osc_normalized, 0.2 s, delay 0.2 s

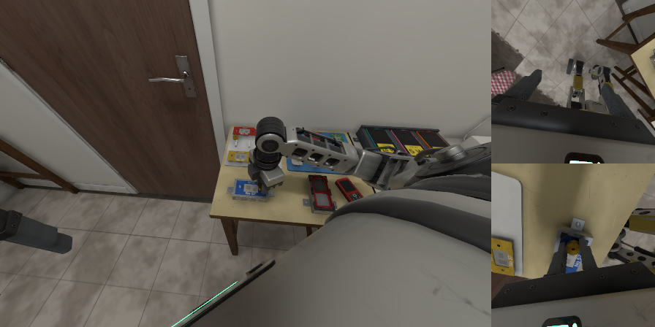R 311 -216 42, 0 0 -100, -99 11 0, 23. L 273 205 252, 0 0 -100, 0 -100 0, 110. Base. Head -30 51. Camera 106 -38 484, 55 -31 -78, -50 -87 0

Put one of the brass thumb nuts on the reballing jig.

[0.000, 0.000, 0.000, -0.001, 0.000, 0.651, 0.30, 0.000, 0.000, 0.000, 0.000, 0.000, 0.000, -1.00, 0.000, 0.000, 0.000, 0.000, 0.000]
